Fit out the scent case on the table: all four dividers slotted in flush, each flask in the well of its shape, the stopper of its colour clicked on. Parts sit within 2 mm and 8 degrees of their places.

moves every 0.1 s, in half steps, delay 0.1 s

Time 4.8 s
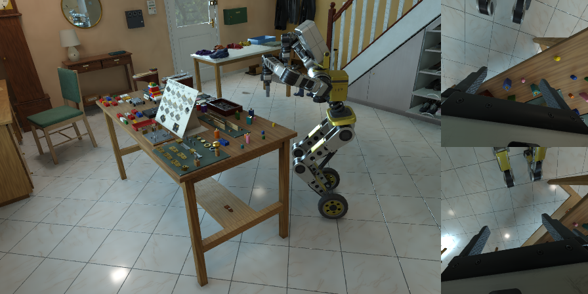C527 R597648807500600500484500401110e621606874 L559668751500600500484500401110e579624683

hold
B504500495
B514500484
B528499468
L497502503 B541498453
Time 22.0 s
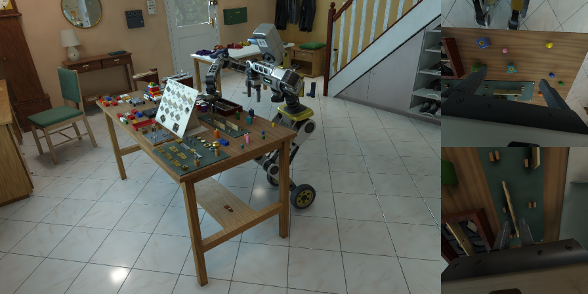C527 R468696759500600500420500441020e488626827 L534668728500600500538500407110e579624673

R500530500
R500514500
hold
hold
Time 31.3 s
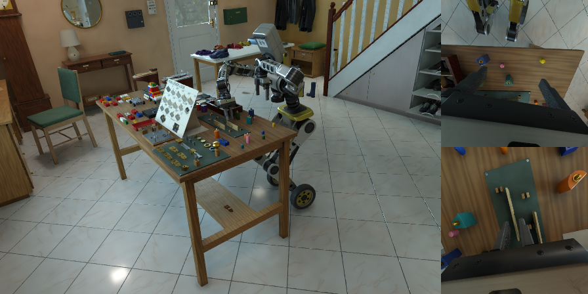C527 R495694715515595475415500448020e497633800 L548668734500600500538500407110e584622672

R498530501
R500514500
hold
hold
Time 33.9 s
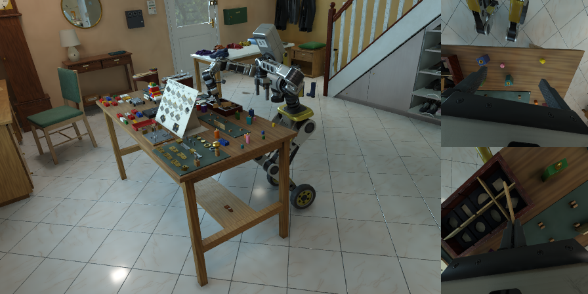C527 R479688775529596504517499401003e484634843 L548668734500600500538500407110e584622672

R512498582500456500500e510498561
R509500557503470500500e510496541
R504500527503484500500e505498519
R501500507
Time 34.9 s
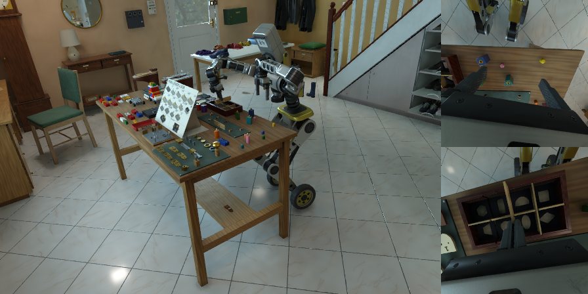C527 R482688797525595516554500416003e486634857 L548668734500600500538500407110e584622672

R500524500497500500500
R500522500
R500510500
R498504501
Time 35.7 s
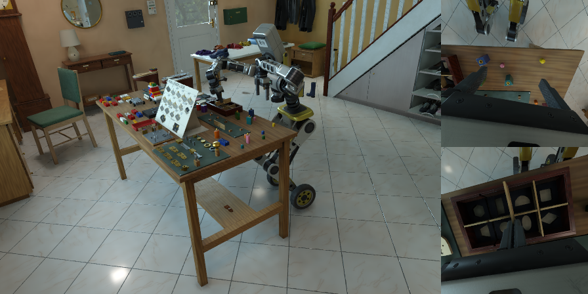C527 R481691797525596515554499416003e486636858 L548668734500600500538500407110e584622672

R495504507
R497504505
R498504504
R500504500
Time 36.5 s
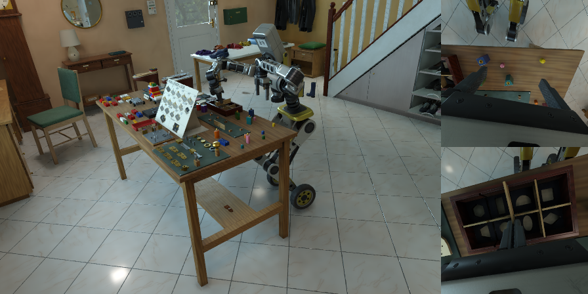C527 R481693797525596516555499416003e486637858 L548668734500600500538500407110e584622672

hold
R500500500
hold
R500502500
R500516500
R500530500
R500534500
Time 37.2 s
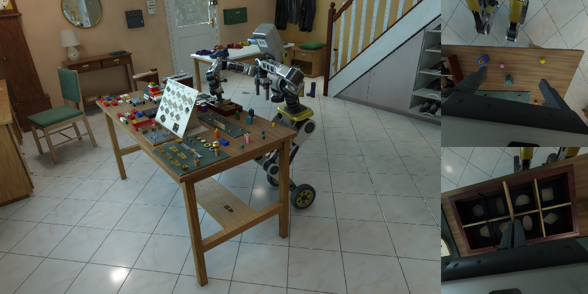C527 R481694797525596516555499416003e486637858 L548668734500600500538500407110e584622672

R500530500
R500520500
hold
hold
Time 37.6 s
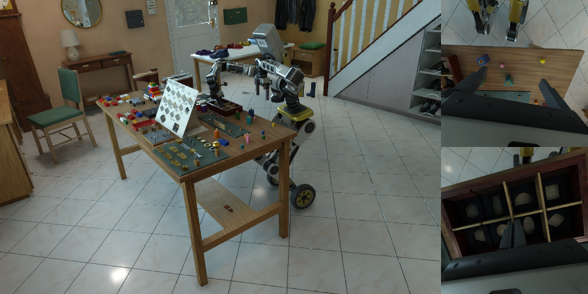C527 R481700797525595516555499416003e485640858 L548668734500600500538500407110e584622672

R500504500500500500517
hold
R500504500
hold
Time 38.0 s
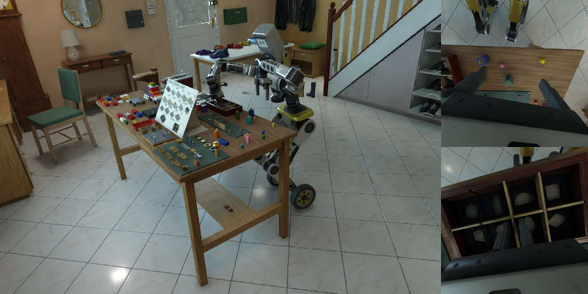C527 R481701797525595516555499416020e485640858 L548668734500600500538500407110e584622672

hold
hold
R500476500e504482499
R501452494500504500500
R498444466499520506500
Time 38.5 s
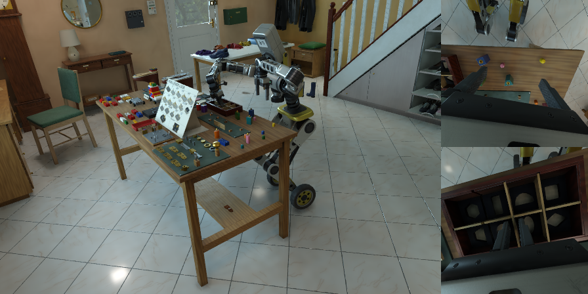C527 R481697797525596515554499416020e485639858 L548668734500600500538500407110e584622672

R493450434499538508500
R492468407499554508500
R490488392499564508500
R489498388498568507500e499486422
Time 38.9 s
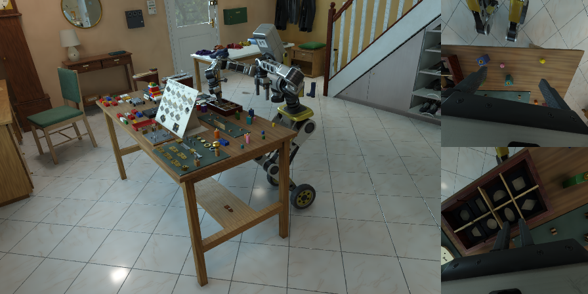C527 R480688781523597507525501403020e485634849 L548668734500600500538500407110e584622672

R489500388497570505500e503488421
R488500386495570504500e506494421
R488500386496570501500e510500420
R488498386496570498500e515504416
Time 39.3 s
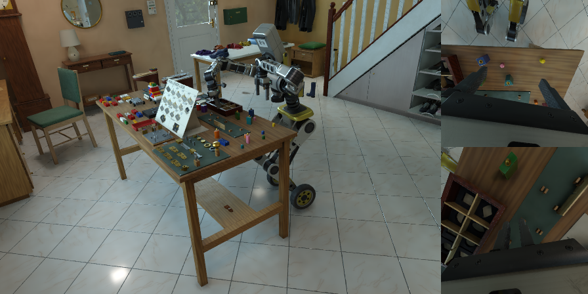C527 R478688757521598494474500403020e485631832 L548668734500600500538500407110e584622672

R488500386495568497500e520508417
R488500386493568495500
R489500394494566492500
R491500415495552494500
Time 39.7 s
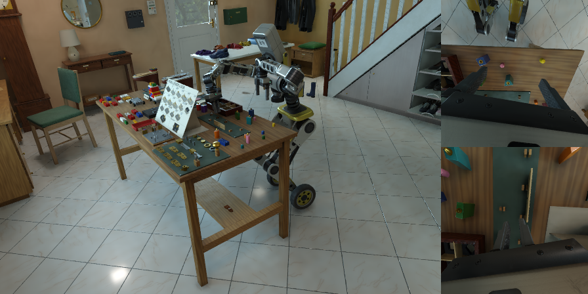C527 R476687735518597483434499425020e490633813 L548668734500600500538500407110e584622672

R492500442496536495500
R495500471496518498500
hold
hold
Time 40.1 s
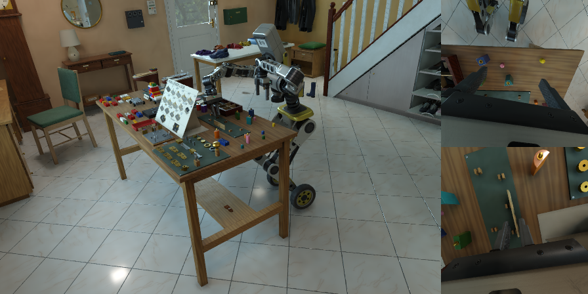C527 R474687722516595475416500446020e495636802 L548668734500600500538500407110e584622672

R500500500500500500500
R500500500
hold
hold
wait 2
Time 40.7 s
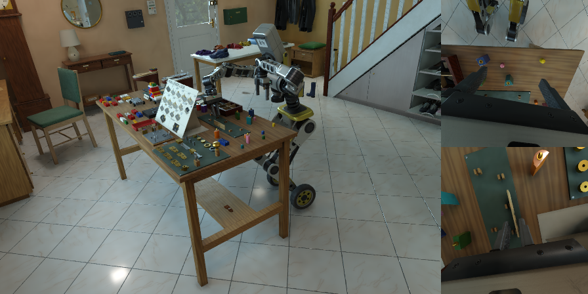C527 R474687722516595475416500446020e495636802 L548668734500600500538500407110e584622672

hold
R500518500
R501538502
R503552500500498500500
R503554500
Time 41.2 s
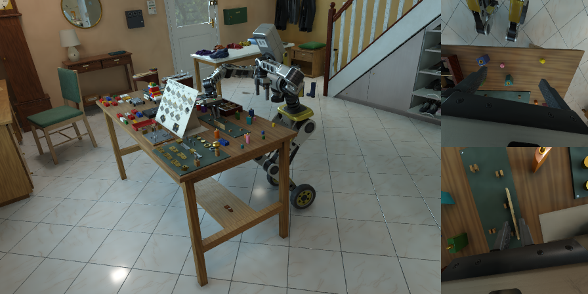C527 R474693722516595475416500446020e494638802 L548668734500600500538500407110e584622672

R503546500500498500500
R501530502
R500514500
hold
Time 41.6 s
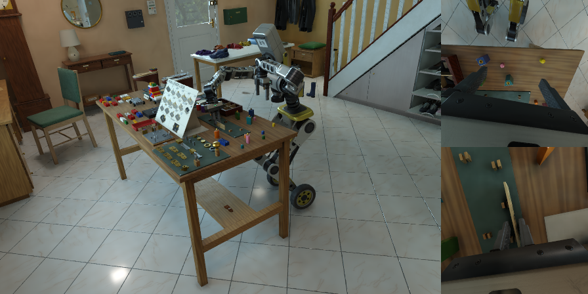C527 R475701722516595475417500445020e492642803 L548668734500600500538500407110e584622672

hold
hold
R500500500500500500480
hold
hold
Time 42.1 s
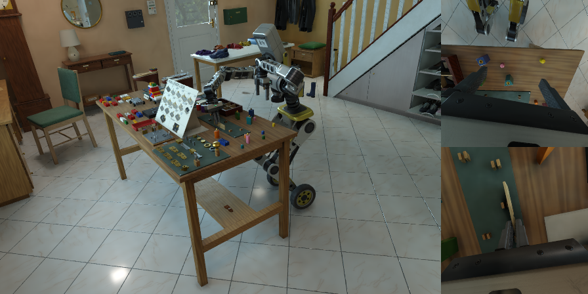C527 R475701722516595475416500445003e492643803 L548668734500600500538500407110e584622672

hold
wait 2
R500476500
R501452504500498500500
R501438530501484502500
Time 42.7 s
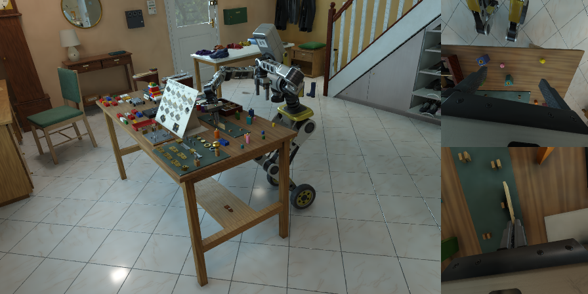C527 R475700722516595475416500445003e493642803 L548668734500600500538500407110e584622672

R500444561500468500500
R499464588500454500500
R500488605502446499500e472486584
R501498612502442499500e476490586
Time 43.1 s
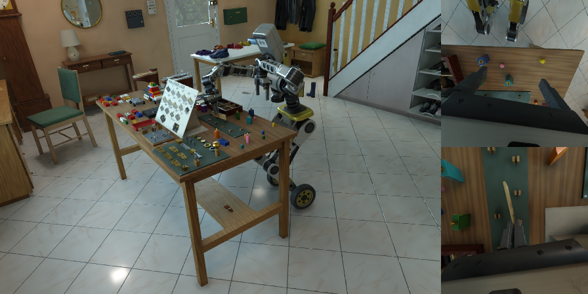C527 R475689731519596478426499432003e489635813 L548668734500600500538500407110e584622672

R502500614502440499500e481496585
R500500615502440499500e485500581
R499502617502440499500e491502579
R499500617502440499500
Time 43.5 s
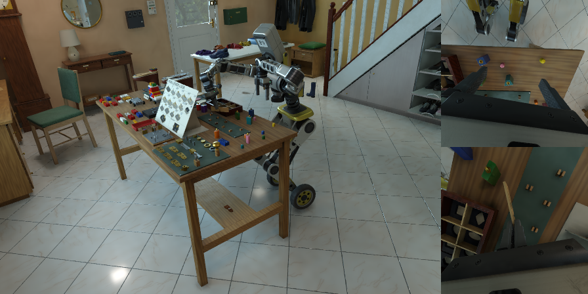C527 R475688758527596490467499406003e485634832 L548668734500600500538500407110e584622672

R497500615502440499500
R497500615502440499500
R497500615502440499500
R496500613500440500500e513502574
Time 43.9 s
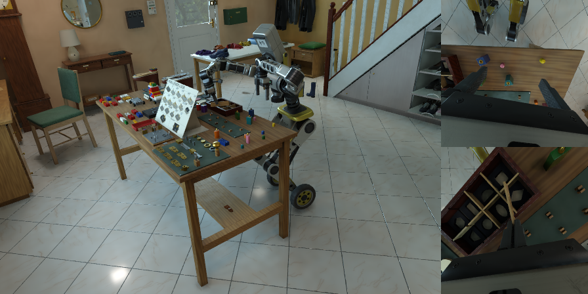C527 R474688783530595503511500401003e484635849 L548668734500600500538500407110e584622672

R497500608500444500500e517500569
R498500587502456499500
R496500559503470500500
R497500528503484500500
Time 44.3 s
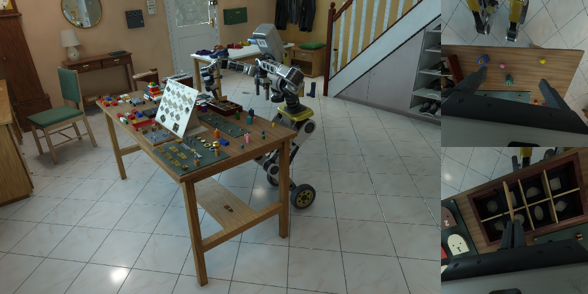C527 R474688806526595514549499413003e488636864 L548668734500600500538500407110e584622672

R499500508
hold
hold
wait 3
R500512500497500500500
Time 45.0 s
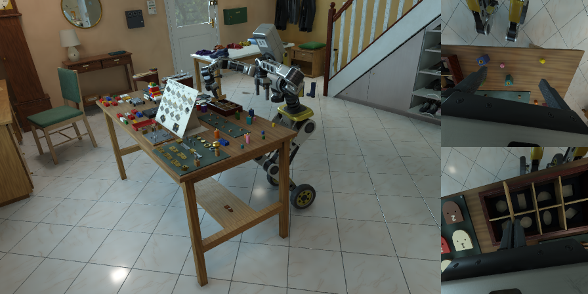C527 R473688809525595517555500416003e488637866 L548668734500600500538500407110e584622672

R500524500
R500520500
R500510500
R498504501
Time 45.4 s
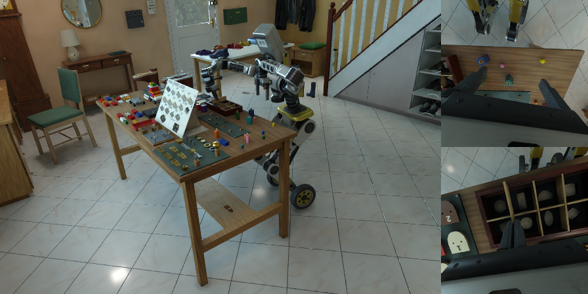C527 R473691809525595516555499416003e488638867 L548668734500600500538500407110e584622672

R497504503
R497504505
R495504507
R495504507
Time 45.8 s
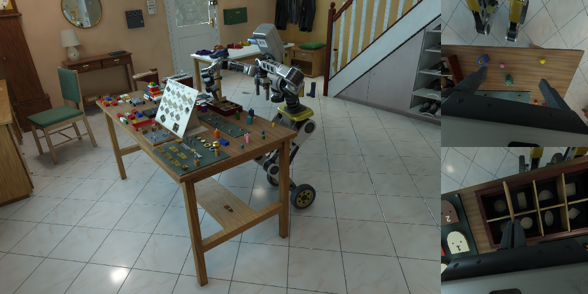C527 R473691809526595515555499416003e488639867 L548668734500600500538500407110e584622672

R497506505
hold
hold
R500504503
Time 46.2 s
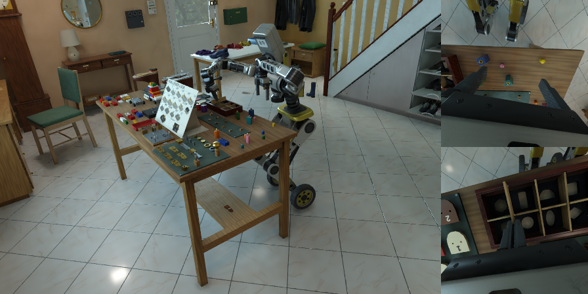C527 R473692810526595515555498416003e488639867 L548668734500600500538500407110e584622672

R502506499
hold
hold
hold
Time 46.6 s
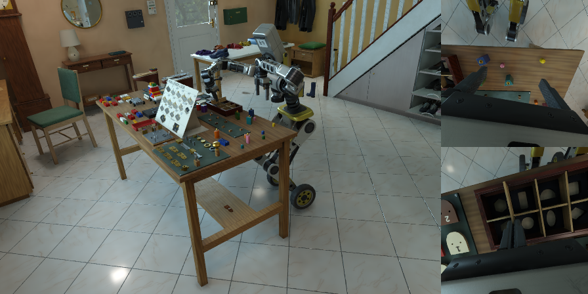C527 R473693810525595516555499416003e488639867 L548668734500600500538500407110e584622672

R500516500
R500532500
R500536500
R500530500
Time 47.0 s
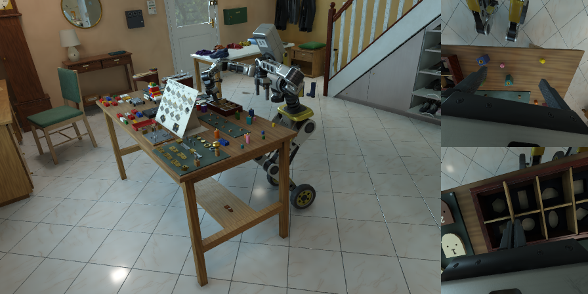C527 R473697810525595516555499416003e488641867 L548668734500600500538500407110e584622672

R500518500
R500508500
hold
hold
R500506500500500500517
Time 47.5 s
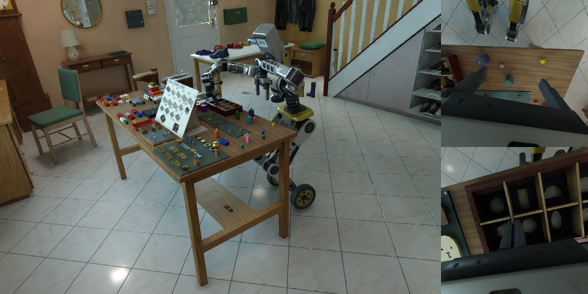C527 R473700810525595516555499416003e487642867 L548668734500600500538500407110e584622672

hold
hold
hold
hold
hold
